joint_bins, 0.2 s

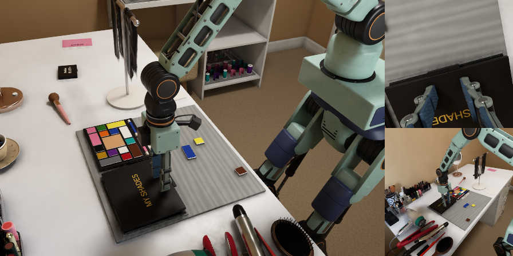R joints 0 54 1 87 -2 39 2, 586 7 55, 0 0 -100, -1 100 0, 40. Torso joints 367. Base. Camera 832 635 732, -37 -70 -61, -90 43 5

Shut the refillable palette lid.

128 130 128 127 128 127 128 74 128 128 128 128
